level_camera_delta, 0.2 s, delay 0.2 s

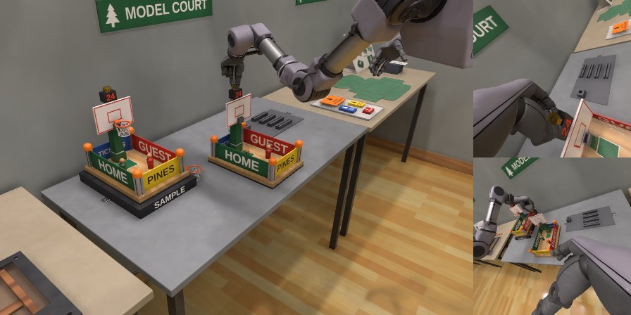R 557 344 1327, -28 48 -83, -75 43 51, 96, tips 15 -12 123, 26 105 124, 5 106 125, -16 106 122, -40 102 103. L 2 439 1359, -1 100 0, 24 0 -97, 19, tips 15 -29 124, 22 -62 125, 5 -63 125, -12 -42 56, -28 -40 51. Base. Camera 753, 0 49 87, 100 -1 0

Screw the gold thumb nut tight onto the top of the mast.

R500500500t500500500i500500500r500500500 L500499500500582499485t501479493i499510497m500510496r500500500l500501500 B500500500
